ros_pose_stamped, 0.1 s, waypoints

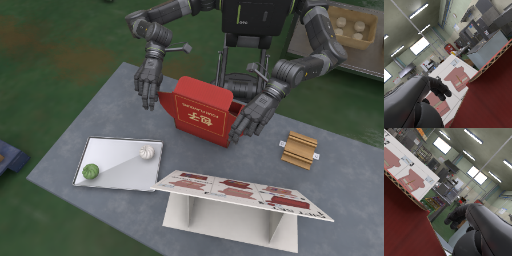R 682 -312 198, 55 -5 -83, 83 2 55, 62, tips 14 8 124, 24 86 126, 6 85 125, -10 40 66, -21 39 59. L 766 -21 198, 48 -26 -84, -69 47 -55, 62, tips 14 -9 125, 23 -85 126, 6 -86 125, -10 -40 66, -22 -39 60. Base. Camera 1151 -68 857, -50 -13 -85, -17 98 -5
right_pose: {position: {x: 0.6820, y: -0.3124, z: 0.1980}, orientation: {x: 0.674, y: 0.680, z: 0.185, w: 0.221}}
right_gripper: {position: 0.0624}
right_thumb: {thumb_x: 0.0144, thumb_y: 0.0081, thumb_z: 0.1243}
right_index: {index_x: 0.0239, index_y: 0.0857, index_z: 0.1256}
right_middle: {middle_x: 0.0061, middle_y: 0.0852, middle_z: 0.1255}
right_ring: {ring_x: -0.0098, ring_y: 0.0400, ring_z: 0.0658}
right_little: {little_x: -0.0211, little_y: 0.0395, little_z: 0.0591}
left_pose: {position: {x: 0.7656, y: -0.0215, z: 0.1976}, orientation: {x: -0.456, y: 0.843, z: -0.239, w: 0.158}}
left_gripper: {position: 0.0619}
left_thumb: {thumb_x: 0.0139, thumb_y: -0.0086, thumb_z: 0.1247}
left_index: {index_x: 0.0234, index_y: -0.0853, index_z: 0.1259}
left_middle: {middle_x: 0.0061, middle_y: -0.0857, middle_z: 0.1254}
left_ring: {ring_x: -0.0099, ring_y: -0.0400, ring_z: 0.0661}
left_little: {little_x: -0.0215, little_y: -0.0388, little_z: 0.0595}
base: {forward: 0.0000, left: 0.0000, turn_left: 0.000}

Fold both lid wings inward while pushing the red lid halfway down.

right_pose: {position: {x: 0.6778, y: -0.3107, z: 0.1974}, orientation: {x: 0.674, y: 0.683, z: 0.182, w: 0.214}}
right_gripper: {position: 0.0623}
right_thumb: {thumb_x: 0.0152, thumb_y: 0.0081, thumb_z: 0.1243}
right_index: {index_x: 0.0239, index_y: 0.0850, index_z: 0.1249}
right_middle: {middle_x: 0.0061, middle_y: 0.0848, middle_z: 0.1255}
right_ring: {ring_x: -0.0098, ring_y: 0.0400, ring_z: 0.0656}
right_little: {little_x: -0.0208, little_y: 0.0395, little_z: 0.0591}
left_pose: {position: {x: 0.7607, y: -0.0221, z: 0.1970}, orientation: {x: -0.458, y: 0.842, z: -0.237, w: 0.158}}
left_gripper: {position: 0.0629}
left_thumb: {thumb_x: 0.0151, thumb_y: -0.0093, thumb_z: 0.1248}
left_index: {index_x: 0.0234, index_y: -0.0851, index_z: 0.1259}
left_middle: {middle_x: 0.0062, middle_y: -0.0860, middle_z: 0.1254}
left_ring: {ring_x: -0.0100, ring_y: -0.0401, ring_z: 0.0666}
left_little: {little_x: -0.0211, little_y: -0.0388, little_z: 0.0592}
base: {forward: 0.0005, left: 0.0000, turn_left: 0.000}
